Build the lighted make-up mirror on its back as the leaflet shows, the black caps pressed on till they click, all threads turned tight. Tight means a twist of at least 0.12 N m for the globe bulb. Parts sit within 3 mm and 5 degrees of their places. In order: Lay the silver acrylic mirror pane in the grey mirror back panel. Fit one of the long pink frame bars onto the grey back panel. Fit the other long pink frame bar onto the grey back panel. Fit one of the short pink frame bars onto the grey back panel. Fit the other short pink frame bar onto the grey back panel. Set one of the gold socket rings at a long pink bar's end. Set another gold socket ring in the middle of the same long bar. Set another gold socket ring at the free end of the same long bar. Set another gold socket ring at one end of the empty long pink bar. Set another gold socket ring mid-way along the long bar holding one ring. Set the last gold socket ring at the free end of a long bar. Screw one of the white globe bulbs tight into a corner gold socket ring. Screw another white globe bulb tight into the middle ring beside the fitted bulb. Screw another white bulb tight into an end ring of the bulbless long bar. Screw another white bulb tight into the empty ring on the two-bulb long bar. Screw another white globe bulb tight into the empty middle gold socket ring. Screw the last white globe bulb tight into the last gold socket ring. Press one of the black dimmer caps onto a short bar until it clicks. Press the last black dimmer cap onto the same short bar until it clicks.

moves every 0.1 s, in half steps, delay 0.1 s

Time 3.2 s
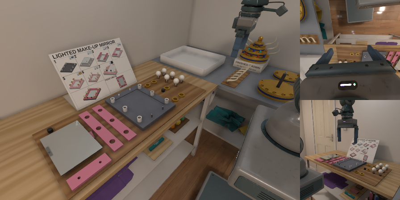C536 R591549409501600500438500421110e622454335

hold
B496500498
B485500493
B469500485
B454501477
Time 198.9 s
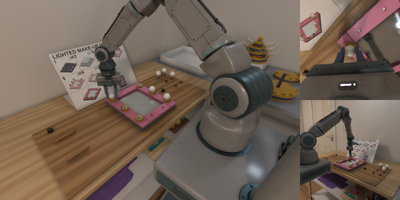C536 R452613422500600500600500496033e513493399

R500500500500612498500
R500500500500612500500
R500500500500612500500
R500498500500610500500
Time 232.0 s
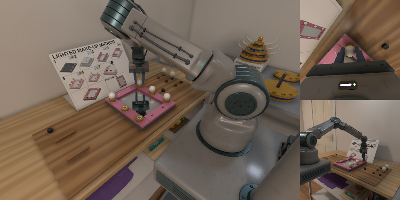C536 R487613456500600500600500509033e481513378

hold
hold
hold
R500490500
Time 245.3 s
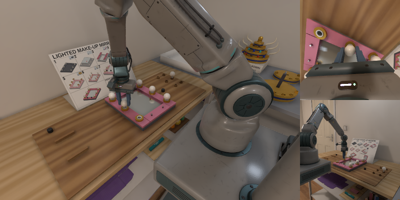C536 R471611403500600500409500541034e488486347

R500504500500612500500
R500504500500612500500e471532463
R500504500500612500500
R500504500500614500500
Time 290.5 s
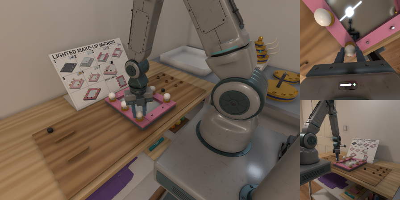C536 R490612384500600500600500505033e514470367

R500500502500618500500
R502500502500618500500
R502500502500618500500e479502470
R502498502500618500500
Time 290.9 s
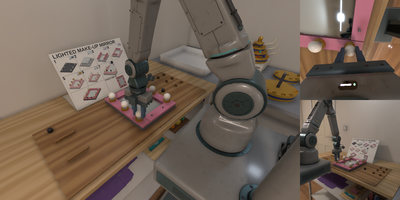C536 R490612384500600500578500438033e512471363

R502498500500618500500
R502498500498618500500
R504498499498616500500e478506466
R504498499500616500500
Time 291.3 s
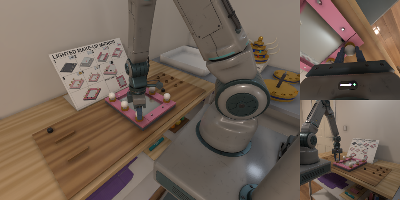C536 R490612385500600500497500400033e507472356

R504498499500618500500
R504498499498618500500
R504498499498618500500
R503498497498618500500e472514459
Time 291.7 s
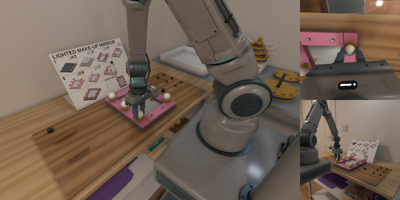C536 R490612385500600501424500435033e502474349

R503498497498618500500
R502498498498618500500
R502498498498616500500
R502498498498616500500e477520460
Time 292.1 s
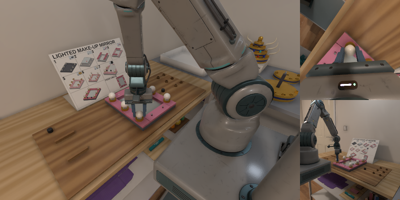C536 R490612385500600500401500512033e496477341

R502498498498618500500
R502498498500618500500
R502498498500618500500e477524462
R500498498500618500500
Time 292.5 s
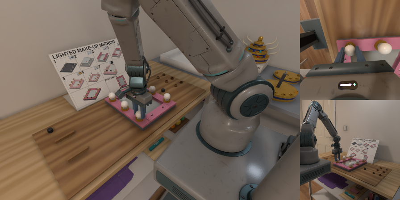C536 R490613385500600500442500581033e491482333

R500498498500618500500
R500498498500618500500e480526466
R500498498500618500500
R500498500500618500500e483528469
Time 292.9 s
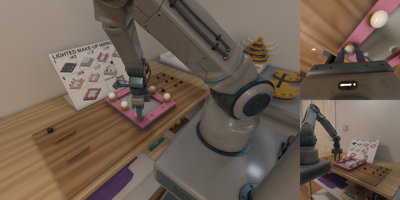C536 R490613385500600500520500598033e487487327

R500498500498618500500
R500498500500616500500e486526472
R500500500500594500504
R502500500500568500500
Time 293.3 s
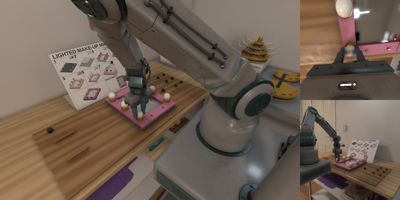C536 R490612385500600500578500563034e484491323

R502500500500546500500
R502500500500532500500
R500500500500518500500
hold
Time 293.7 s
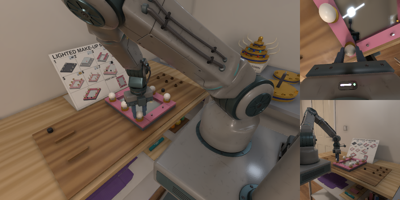C536 R490612384500600500593500537034e483493321

R500500500500504500504
hold
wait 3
R500500500500502500515
hold
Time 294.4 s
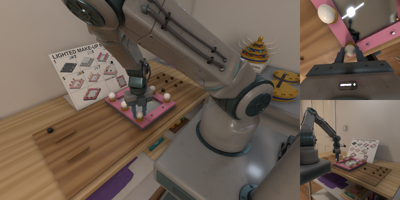C536 R490612384500600500593500536045e483493321

hold
hold
R502490502e503500493
R502474502
R500462500
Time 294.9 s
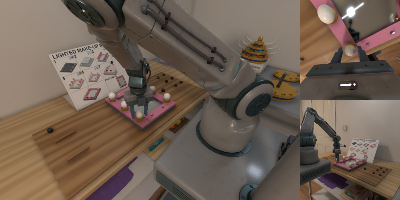C536 R490611385500600500593500536048e484492319

R500462498
R500472500
hold
hold
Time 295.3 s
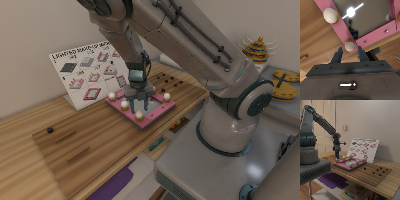C536 R490604384500600500593500536048e488488317

hold
R477482497500476500500
R448468495500452500500
R416472490500434500500
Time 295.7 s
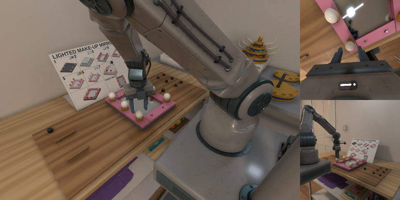C536 R487602384500600500589500545048e490487316

R395488487500428500497e495510489
R382498486500424500500e484520493
R380500486500424502500e480522500
R380500486500424502500
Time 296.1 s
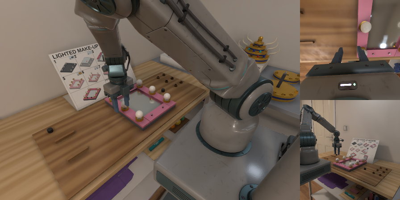C536 R469600382501600500561500579045e489489314

R380500486500424502497
R380500486500424500500
R380500486500424502500
R380500488500424502500
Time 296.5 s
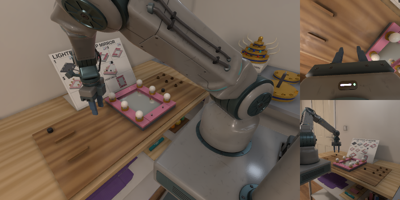C536 R441600379501600500505500600042e482495318

R382498486500424502497
R382498486500424500500
R380498486498422502500e463554537
R380502488498422502500
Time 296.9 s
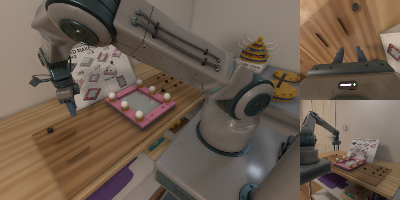C536 R417600376501600500453500588039e475504324

R384506487500422502497
R401528489500426502500
R422552491500430502500
R454570496498446502500
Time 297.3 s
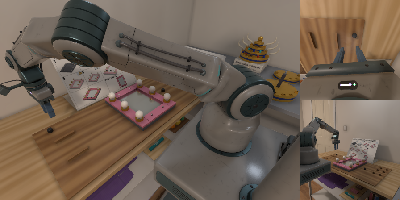C536 R396603374501600500414500552036e468520334

R479570499500462502500
R496550499500480502500
R500528500500490500500
R500510500500496500500
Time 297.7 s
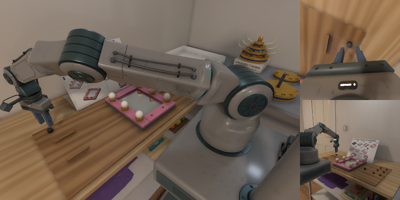C536 R391615374500600500404500529036e466527337

R500504502
hold
hold
R500500500
hold
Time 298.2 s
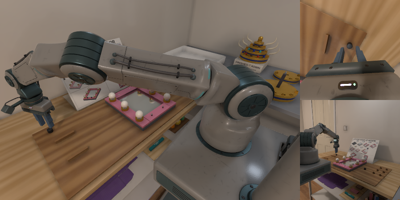C536 R391616374500600500404500528036e466527337

hold
R502522500498500500500
R502540500498498500500
R502544502
R500530500
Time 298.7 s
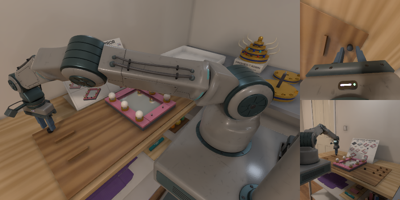C536 R391622374500600500404500527036e465531338

R502514500
hold
hold
R500500500500500500464
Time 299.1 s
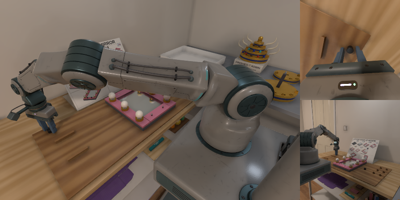C536 R392624374500600500404500527036e465532338

R500500500
hold
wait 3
R500464500500502500500
R502428500500504500500
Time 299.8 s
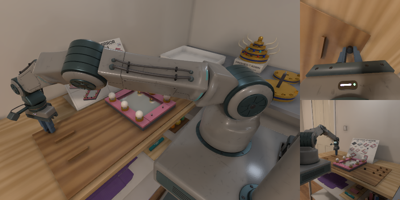C536 R392624374500600500404500527021e465531338

R511396502500506500500e517434484
R526396504500510500500e521426477
R558418512502512500500
R593450514502514500500
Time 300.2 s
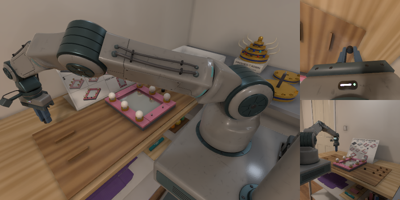C536 R394607374500600500405500532021e468520335

R615480517500514498500
R619494518500514498500
R619502520500514498500
R619500520500512500500
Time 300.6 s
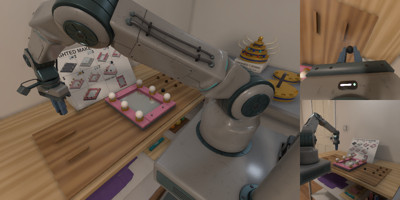C536 R414600377500600500409500541021e477501329

R621500520500512498500e541444493
R619500520502512498500
R619502520502514498500
R619500518500514500500
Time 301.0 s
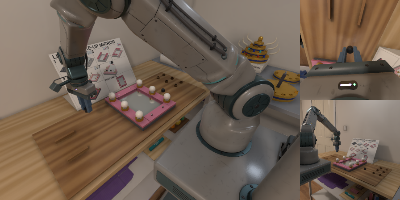C536 R441600381500600500413500549021e488486328

R621500520500514500500
R619500520500512498500
R619500520500512498500
R617500521500514498500
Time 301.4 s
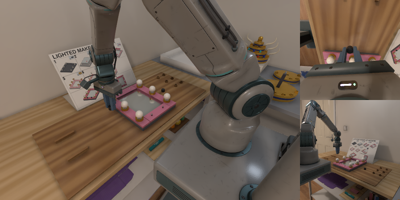C536 R466600385500600500418500557021e497476333

R619500518500514500500e541466526
R619502518500514498500e538470531
R615512519500514498500e532478542
R605526520502514498500e520488553
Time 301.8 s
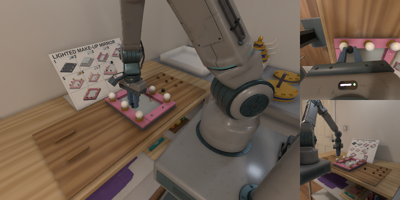C536 R490601388500600500424500565021e505470340

R574544512502510500500e499506560
R543556507500508500500e481520562
R517546504e479524546
R505528503e487514525
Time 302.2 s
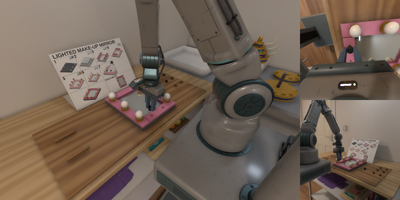C536 R503610391500600500429500570021e504473352

Re496504511
R500504498
hold
hold
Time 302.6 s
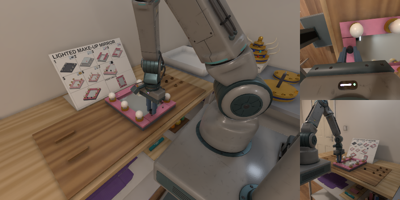C536 R504612391500600500429500570021e503473353

R500500500
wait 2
R500504502
R503508503
R503510503
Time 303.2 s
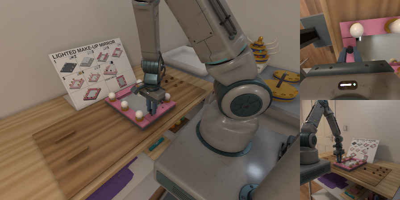C536 R504613391500600500429500570021e503474354

R502512500
R500514500
R500514500
hold
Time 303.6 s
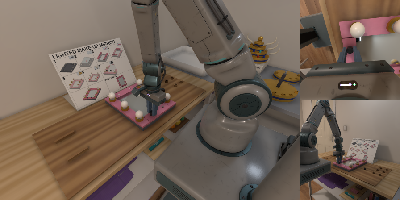C536 R504615391500600500429500570021e502475357

hold
hold
hold
R500502500500500498510
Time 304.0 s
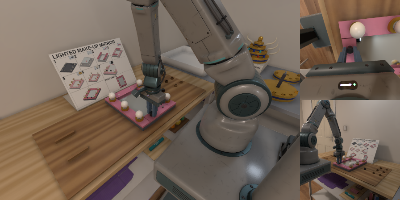C536 R504616391500600500429500570021e502476358

R500502500500500500508
hold
hold
R500492500
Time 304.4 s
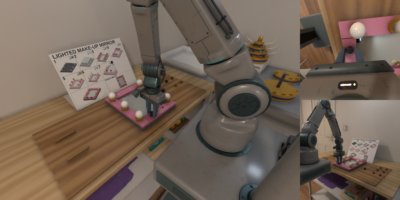C536 R504616391499600500429500570029e502476358

R500480500
R500476500
R500484500
hold
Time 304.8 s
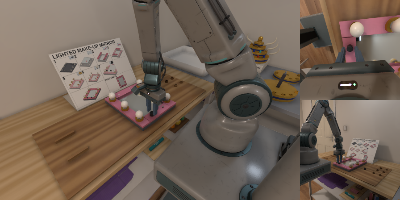C536 R504613391499600500429500570029e503474355

hold
hold
R500498500500500500471
hold
hold
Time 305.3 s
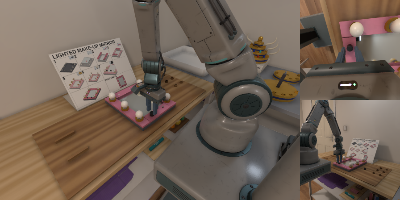C536 R504612391500600500429500570005e503473354

hold
R500504502
R500508500
R500508500
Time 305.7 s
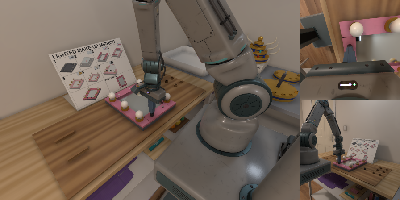C536 R504613391500600500429500570000e503474355

hold
hold
R500510500
R500516500
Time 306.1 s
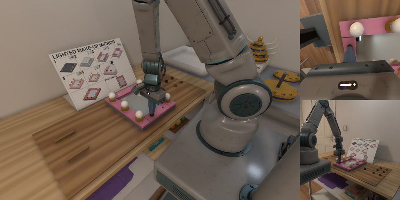C536 R504613391499600500429500570000e503474355

R500522500
R500528500500500498500
R500532500
R500534500
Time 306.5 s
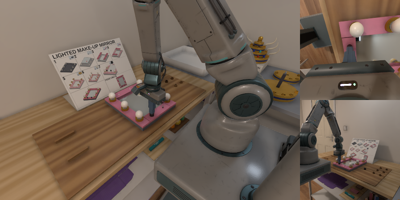C536 R504613391499600500429499570000e503474356

R500536500
R498502502500500500510
R498502502500500500505
hold
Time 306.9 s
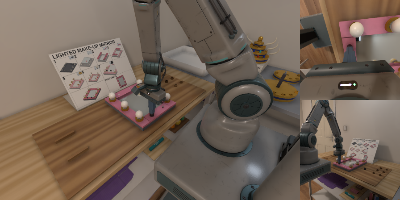C536 R504613391499600500429499570001e503474355

hold
hold
R500500500
R500498500
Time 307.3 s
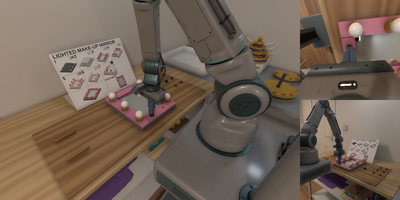C536 R503613391499600500429499570000e503474356

R500494500
R500476500
R500462500
R500468500
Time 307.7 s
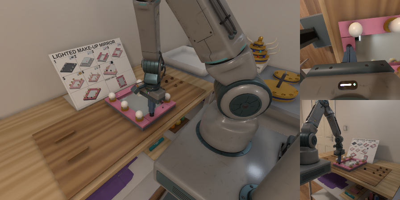C536 R503612392499600500429499570000e504473354

hold
hold
hold
R500496502
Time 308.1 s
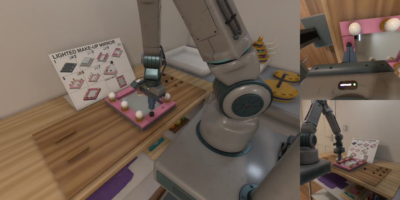C536 R503608392499600500429499570000e506471350

R505478515500502498500
R510460535500504498507
R518466564500506498500
R526486590500506498506
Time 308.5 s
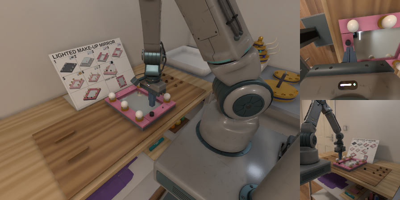C536 R504603395500600500430500571004e508469349

R530500606500506498500
R530500606500506500505
R531500604500506500500e482532568
R532500606502506500506e485534569
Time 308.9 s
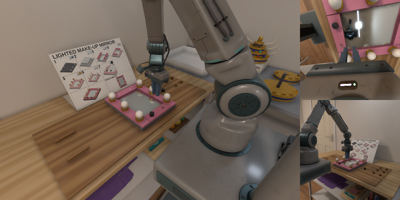C536 R511601417500600499434501575015e505475363

R530502606502506500500e489536570
R530500604500506502507e495538571
R531504604500506502500
R529510602502506500506
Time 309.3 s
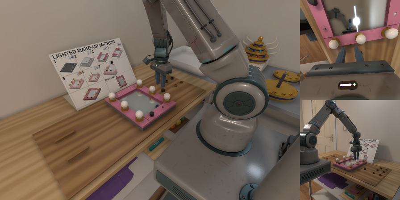C536 R517602435500600499436501577028e503481374

R525532583502506500500
R517554560500506500500
R509562533
R503556514
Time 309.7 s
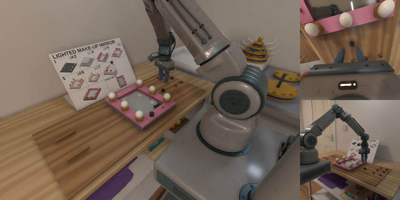C536 R522608452500600499440501580034e503491388

R500536502502502500500
R500518500
R498506500
hold
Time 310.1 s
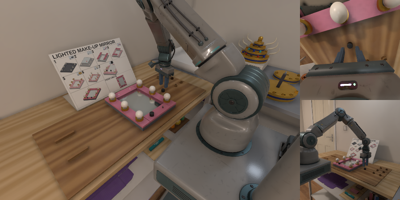C536 R522616454501600500441501581034e502496393

hold
hold
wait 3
R500522498500500502500
R502540498
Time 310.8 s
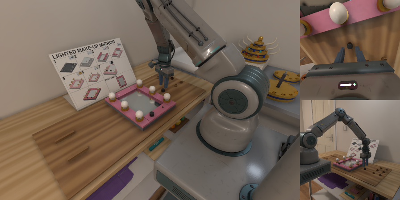C536 R522617454500600500441500581034e503497394

R502542500
R500528500
R500514500
hold
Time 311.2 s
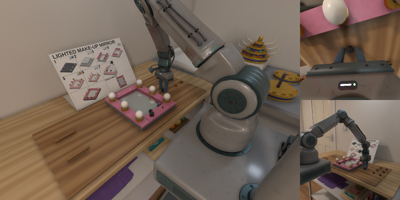C536 R522624454500600500441500581034e503500397

hold
R500500498500498500466
hold
R500500500
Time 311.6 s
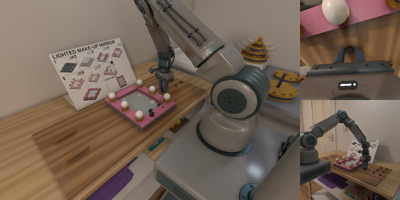C536 R522624454500600500440500580021e503500397

hold
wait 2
R500466500
R500430498500498500500
R500400490500496500500e503444448
